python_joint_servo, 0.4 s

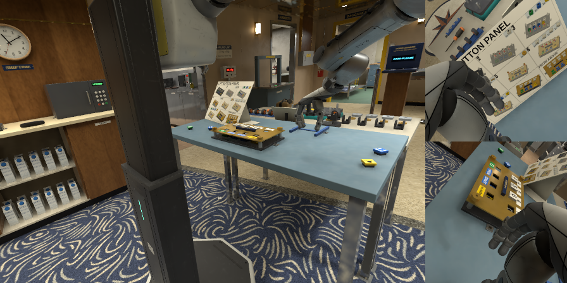R joints 20 82 -57 130 81 -34 -38, 391 -302 971, 0 0 -100, 17 99 0, 43, tips 14 21 134, 26 81 135, 7 81 135, -11 44 71. L joints 22 85 -16 119 84 -81 20, 509 471 1199, -34 11 -93, -89 27 36, 39, tips 14 -23 134, 26 -78 136, 7 -78 135, -11 -44 71. Torso joints 918. Base. Camera -352 -622 1196, 61 72 -33, 74 -66 -9
right.servo_j([0.351, 1.427, -1.000, 2.276, 1.418, -0.602, -0.658])
right.gripper.move(0.043)
right.move_thumb(0.014, 0.021, 0.134)
right.move_index(0.026, 0.081, 0.135)
right.move_middle(0.007, 0.081, 0.135)
right.move_ring(-0.011, 0.044, 0.071)
left.servo_j([0.391, 1.489, -0.287, 2.076, 1.460, -1.409, 0.348])
left.gripper.move(0.039)
left.move_thumb(0.014, -0.023, 0.134)
left.move_index(0.026, -0.078, 0.136)
left.move_middle(0.007, -0.078, 0.135)
left.move_ring(-0.011, -0.044, 0.071)
torso.move(0.918)
base.move(0.000, 0.000, 0.000)

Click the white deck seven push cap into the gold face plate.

right.servo_j([0.349, 1.429, -0.999, 2.279, 1.416, -0.600, -0.657])
right.gripper.move(0.044)
right.move_ring(-0.010, 0.044, 0.071)
left.servo_j([0.696, 1.236, -0.502, 2.020, 1.325, -1.585, 0.523])
left.move_thumb(0.014, -0.023, 0.135)
left.move_index(0.026, -0.078, 0.135)
left.move_middle(0.007, -0.079, 0.135)
left.move_ring(-0.011, -0.044, 0.072)
